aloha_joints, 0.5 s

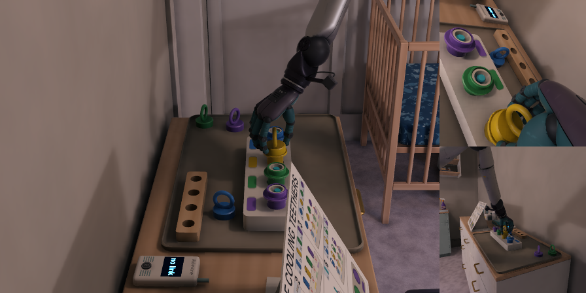R joints 38 68 38 103 26 -9 -84, 561 20 94, 1 0 -100, 87 50 0, 45, tips 15 17 124, 21 78 125, 3 76 125, -12 69 122, -28 70 109. Torso joints 891. Base. Camera 665 1368 839, 2 -87 -48, -100 0 -4
[0.658, 1.180, 0.663, 1.800, 0.447, -0.156, -1.474, 0.47, 0.015, 0.017, 0.124, 0.021, 0.078, 0.125, 0.003, 0.076, 0.125, -0.012, 0.069, 0.122, -0.028, 0.070, 0.109, 0.891, 0.000, 0.000, 0.000]

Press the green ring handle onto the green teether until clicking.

[0.642, 1.067, 0.641, 1.829, 0.505, -0.116, -1.426, 0.69, 0.015, 0.006, 0.124, 0.021, 0.087, 0.126, 0.004, 0.087, 0.126, -0.012, 0.086, 0.122, -0.028, 0.089, 0.109, 0.892, 0.000, 0.000, 0.000]
